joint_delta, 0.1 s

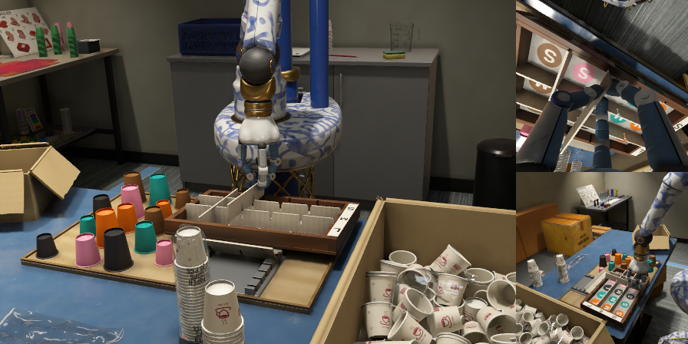R joints -30 21 -24 137 22 20 -90, 387 41 83, 9 -1 -100, 22 98 1, 7, tips 0 -8 146, 12 7 147, -12 7 146. Torso joints 501. Base. Camera 1575 227 546, -93 -15 -34, -14 99 -4

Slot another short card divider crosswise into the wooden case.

R517500511498509502485493t500508495i499494498m501494498 B500500500
